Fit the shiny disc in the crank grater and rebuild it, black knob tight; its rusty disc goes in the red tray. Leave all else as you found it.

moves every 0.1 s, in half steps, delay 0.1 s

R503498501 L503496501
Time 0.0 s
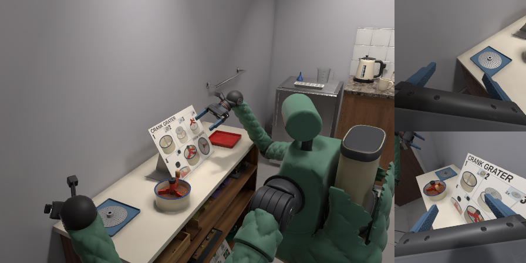C523 R506648610424546454443485581110e612719683 L399655448453551572588535533110e488728369

R504496500 L503494501
R504488500e496494497 L503488501e500490500
R503478501e496484497 L504478500e500480500
R503470501e496474497 L504468500e500470500
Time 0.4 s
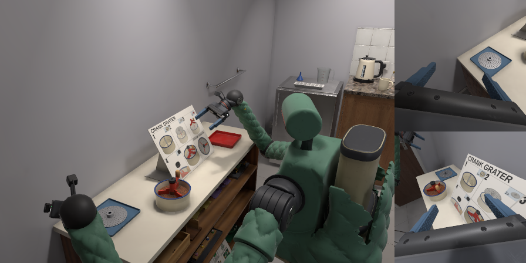C523 R506645610424546454443485581110e612717683 L399653448453551572588535533110e488726369

R504464500e497468499 L504460500e500462500
R504454500e495460498 L503452501e497454499
R503444501e491452500 L503444501e495448498
R502444499e491452500 L503444501e495446498
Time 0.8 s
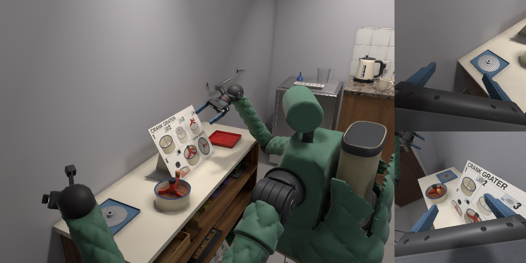C523 R506636610424546454443485580110e612708683 L399643448453551572588535533110e488716369

R502450499e493456499 L503448501e497450499
R503454501e496460497 L503452501e499454498
R504456503e497462499 L504454500e500456500
R504454500e496460497 L504454500e497456499
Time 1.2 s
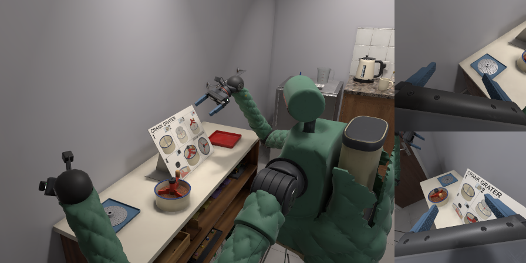C523 R506627610424546454443485580110e611698683 L399634449453551572588535533110e487707368

R504456500e496460497 L503454501e498456501
R503456501e496462497 L502454499e498456501
R503452501e495460498 L503452501e497452499
R503454501e496460497 L504452500e499452498
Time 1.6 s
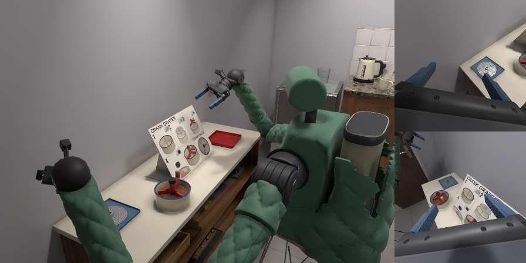C523 R506617610424546454443485580110e611689683 L399624448453551572588535533110e487698368

R504456500e496460497 L504454500e499454498
R504456500e496460497 L504454500e498456501
R503454501e496460497 L503452501e497454499
R503458501e496462497 L503456501e500456500
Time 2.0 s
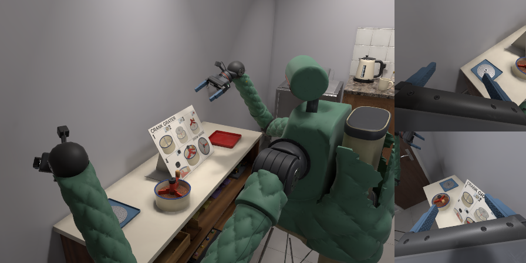C523 R506608610424546454443485580110e611680683 L399615448453551572588535533110e487689369

R503454501e496460497 L503454501e499454498
R504456500e496460497 L504454500e498456501
R504454500e496460497 L504452500e498454501
R504454500e496460497 L504452500e498454501
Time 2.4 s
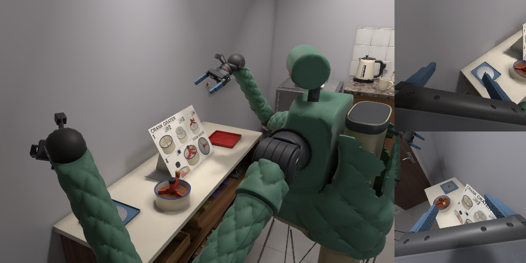C523 R506599610424546454443485581110e612671683 L399606448453551572588535533110e487679369

R503450501e495458498 L503450501e497450499
R503450501e495456498 L503450501e497450499
R504454500e496458497 L503452501e499452498
R504454500e496460497 L504452500e499452498
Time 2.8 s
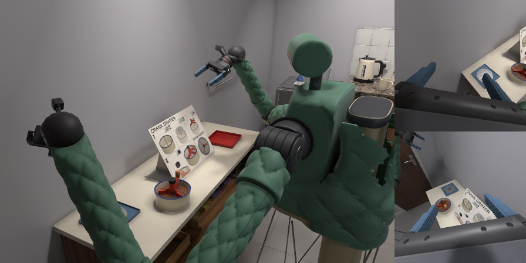C523 R506589610424546454443485580110e612661683 L399596448453551572588535533110e487670369

R504456500e496462497 L504454500e500456500
R503460501e500464496 L504460500e501460502
R504474503e503476496 L504472500e504470503
R505482502e498486496 L503480501e500480500
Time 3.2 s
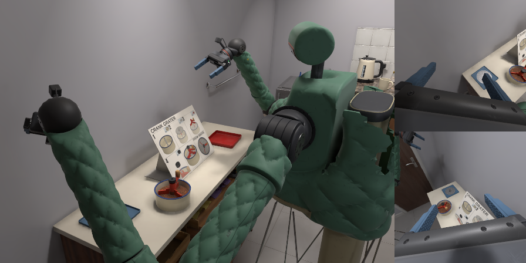C523 R506582610424546454443485581110e613653683 L399589448453551572588535533110e488662369

R504490500e495496498
hold
hold
hold
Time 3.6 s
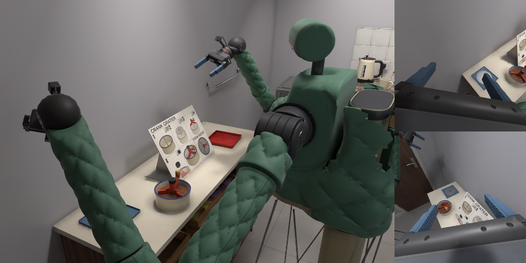C523 R506581610424546454443485581110e612652683 L399588448453551572588535533110e488661369

hold
R497514486500504496497
R489536470499508489492
R480558452498512483500 L504496500
R475570443497514481495
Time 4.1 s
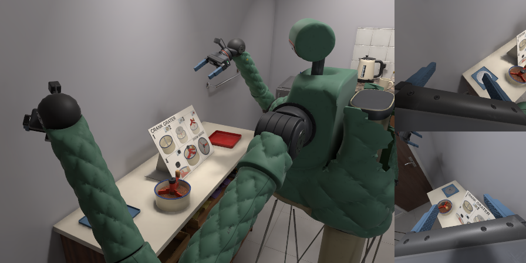C523 R504586606425550457445488583102e609653682 L399588448453551572588535533110e488661369

R473580435498516479500
R472584433497518477495
R472582433497518477500
R474582432497516477495e429526462
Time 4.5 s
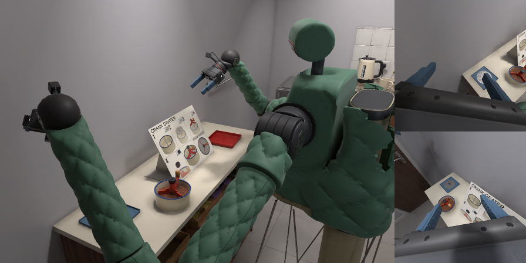C523 R497604592429561465454498589092e598656677 L399588448453551572588535533110e488661369

R473582431498516474500e423528459
R473584431498518474495
R474580432497518477500
R474582432497516477495
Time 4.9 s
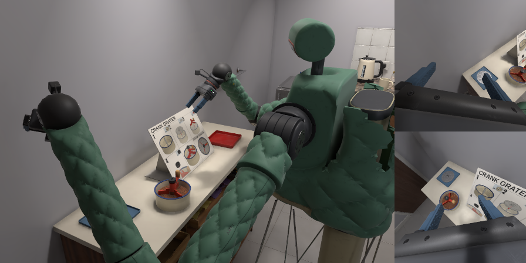C523 R491623577437573472467507594082e584662669 L399588448453551572588535533110e488661369

R473582431497516477500
R473582431499516476495
R476580431499516476500
R476580431497518477495
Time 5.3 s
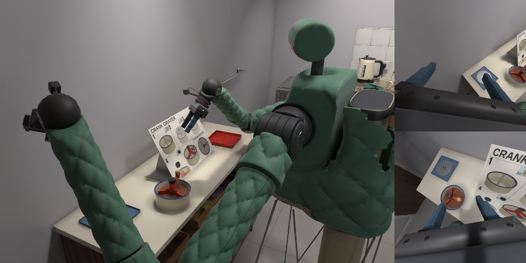C523 R484641562448583478480513597072e570669657 L399588448453551572588535533110e488661369

R475580430497518477500e446506456
R473580431497516477495e446498460
R475574439498516479500e450506456
R478572439496514479500e450492465
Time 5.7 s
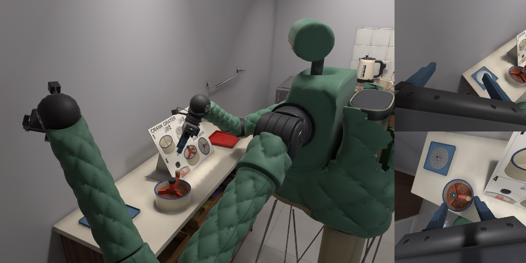C523 R478659547461590482495517598062e560671647 L399588448453551572588535533110e488661369

R484552452499512485500e459484478
R491532469499508489500
R496516484
R499506494499502498497
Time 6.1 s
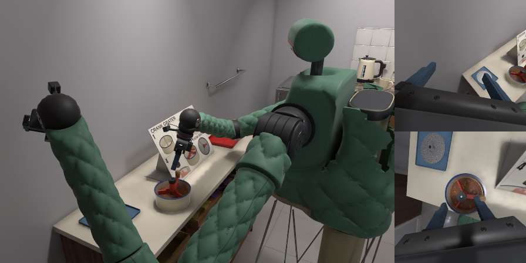C523 R475669538469594484505518598062e554670643 L399588448453551572588535533110e488661369

R502500499500500500497
hold
hold
hold
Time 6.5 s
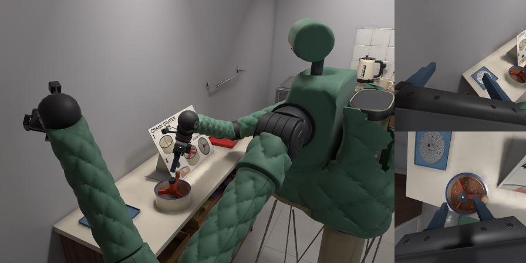C523 R474670538470594484505518598059e554670643 L399588448453551572588535533110e488661369

hold
hold
R504496500
R507494501
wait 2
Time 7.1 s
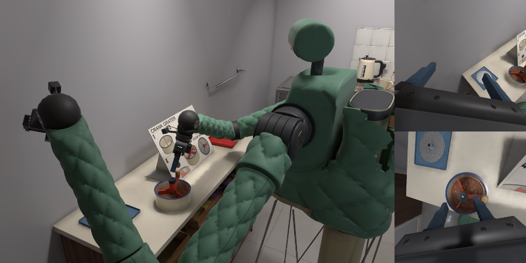C523 R475670538470594484505518598059e554670643 L399588448453551572588535533110e488661369

R503496501
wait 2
R503502501502500495500e490490498
R502508499503500489496e478474500
R499514498510500484500e463454503
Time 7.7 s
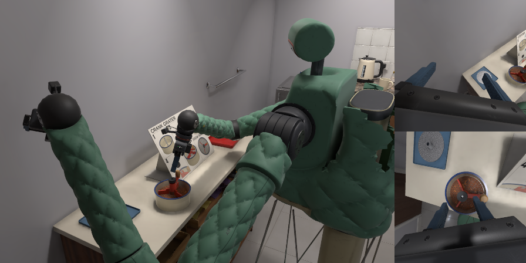C523 R475671538473595485506517598058e553667643 L399588448453551572588535533110e488661369

R497518499511500478494e454438503
R497522499513502473500e448428500
R497526499515502472500e448428495
R499530498512500476500e453436493
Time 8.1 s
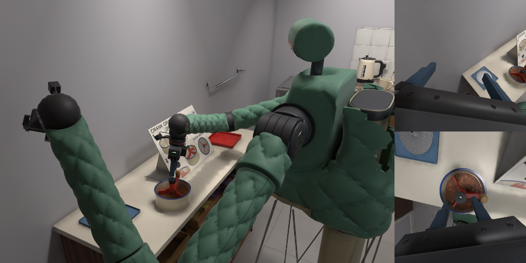C523 R474676538491599495508506599052e543653644 L399588448453551572588535533110e488661369

R500534500510500479500e463446494
R503536501505500488500e479472495
R503532501
R503522501
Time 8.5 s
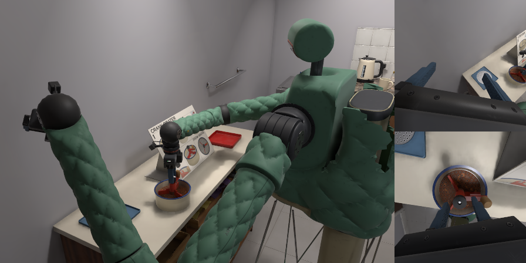C523 R473684537500600500508500600052e539647644 L399588448453551572588535533110e488661369

hold
hold
R502496499500500500468
hold
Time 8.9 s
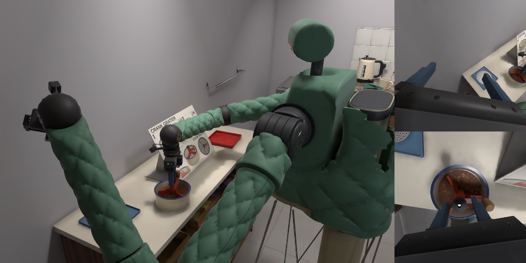C523 R473685537500600499508501600052e539647644 L399588448453551572588535533110e488661369

hold
hold
hold
hold
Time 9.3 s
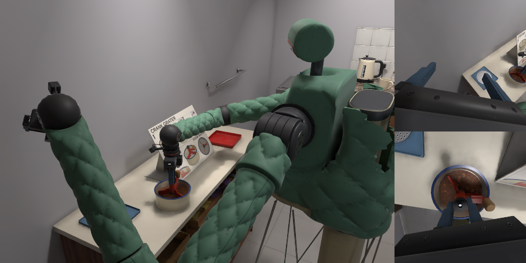C523 R473685537500600499508501600031e539647644 L399588448453551572588535533110e488661369

R504496503500456500500
R504496503500410500500
R503496501501388502500
R503496501501388502500
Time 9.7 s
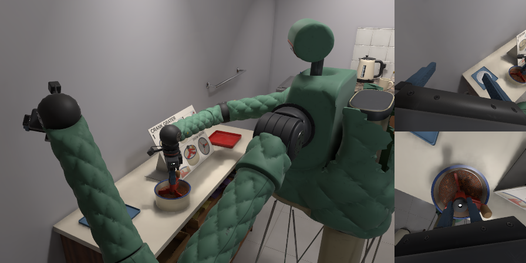C523 R473685537500600500458500591031e538641645 L399588448453551572588535533110e488661369

R503496501498390501500
R503496501498388501500
R503496501499386503500
R503496501500388500500
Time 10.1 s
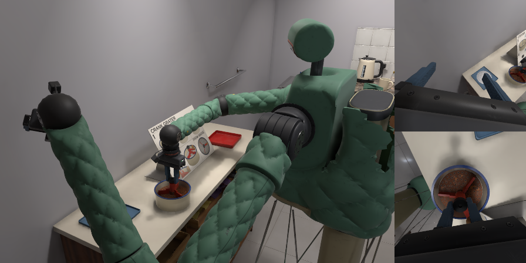C523 R473685537500600500405500532031e536632647 L399588448453551572588535533110e488661369

R503496501500390500500
R503496501499390503500
R503496501498388501500
R503496501499388503500
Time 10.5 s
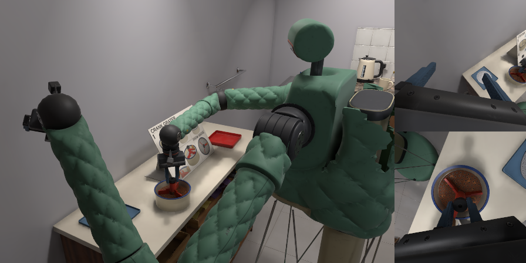C523 R473685537501600500411500454031e534625648 L399588448453551572588535533110e488661369

R503496501499390503500
R503496501499390503500
R504496500499390503500
R504496500498388501500
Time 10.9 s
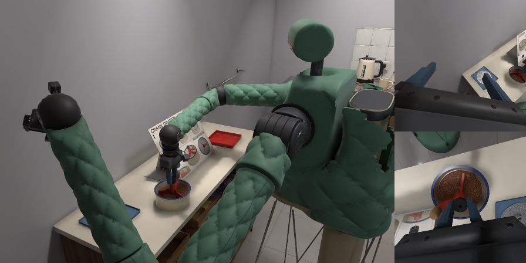C523 R473685537500600500473500404031e533618648 L399588448453551572588535533110e488661369

R504496500498390501500
R504496500498392501500
R504496500498390501500
R503496501498396501510
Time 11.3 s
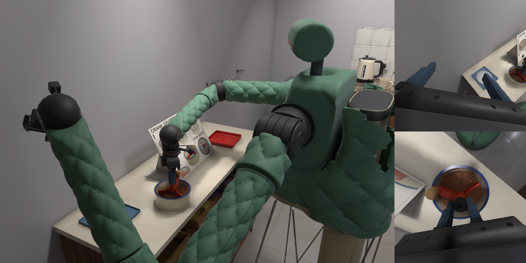C523 R473685537500600500551500414031e532613648 L399588448453551572588535533110e488661369

R503496501500436500503
R503496501500484500508
R503496501498544501500
R504498500498588501500
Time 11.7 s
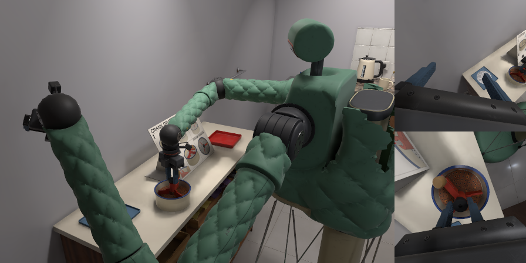C523 R473685537500600500563500422034e532612648 L399588448453551572588535533110e488661369

R504498500499608498500
R503498501499614498500e501538493
R502498499500614500500
R503498501500614500500
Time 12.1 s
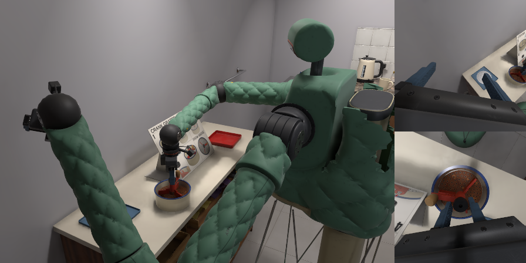C523 R473685537500600499487499401039e533618648 L399588448453551572588535533110e488661369

R503496501500614500500
R504498500500614500500
R503498501500612500500
R503496501500612500500
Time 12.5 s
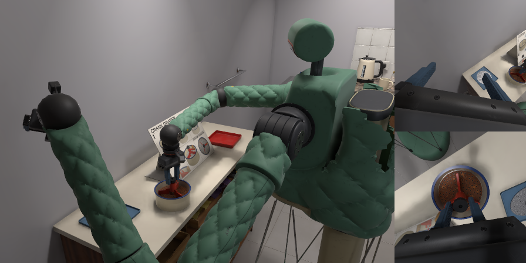C523 R473685537500600499418500443039e534624648 L399588448453551572588535533110e488661369

R503498501500614500500
R502496499500614500500
R503498501500614500500
R503498501500614500500
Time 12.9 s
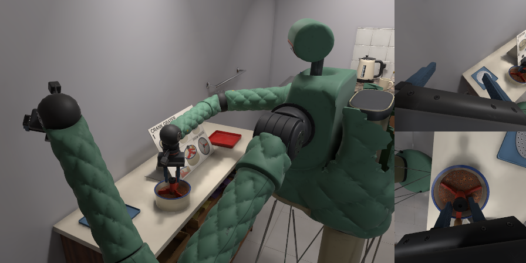C523 R473685537500600499402500522039e536631647 L399588448453551572588535533110e488661369

R503498501500614500500e504544487
R504498500500614500500
R504498500500612500500
R502498499500612500500
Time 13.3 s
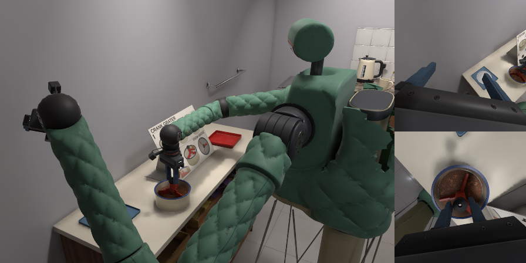C523 R473685537500600499451501587039e538639646 L399588448453551572588535533110e488661369

R502498499500612500500
R503496501500614500500
R503498501500614500500e506550477
R503498501502612499500
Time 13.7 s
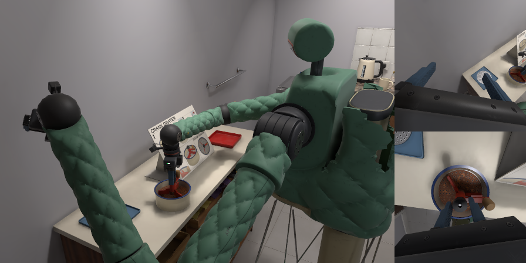C523 R473685537500600499530501595039e540649643 L399588448453551572588535533110e488661369

R504498500501614497500
R502496499500612500500
R502498499500614500500e510560468
R503498501500614500500
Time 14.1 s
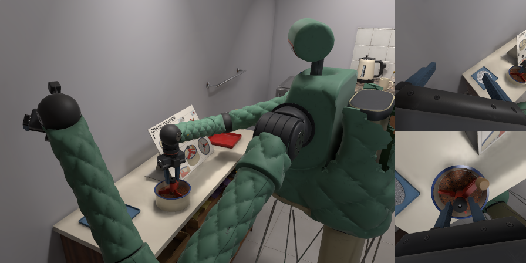C523 R473685537500600499591500541039e543660639 L399588448453551572588535533110e488661369

R504498500500612500500
R503498501502604499488
R503498501502566499500e500522478
R502498499500528500500e494496497
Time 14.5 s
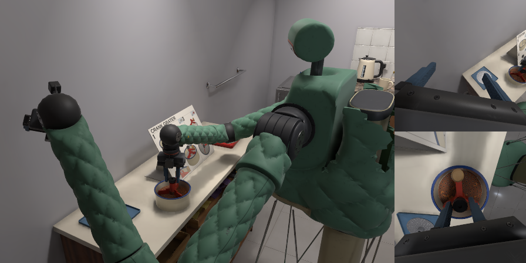C523 R473685537500600499596499473032e545670633 L399588448453551572588535533110e488661369

hold
hold
hold
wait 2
R504496500501454502490
